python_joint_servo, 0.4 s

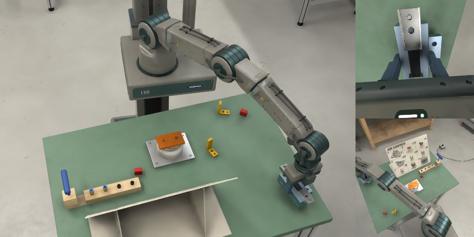R joints -29 69 3 40 -2 71 16, 675 361 52, 0 0 -100, -26 97 0, 50. Torso joints 505. Base. Camera 1357 -196 1292, -63 14 -76, 19 98 3
arm.servo_j([-0.514, 1.211, 0.045, 0.690, -0.041, 1.241, 0.285])
arm.gripper.move(0.050)
torso.move(0.505)
base.move(0.000, 0.000, 0.000)

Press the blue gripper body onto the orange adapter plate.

arm.servo_j([-0.371, 0.895, 0.123, 1.227, -0.103, 1.026, -0.122])
arm.gripper.move(0.040)
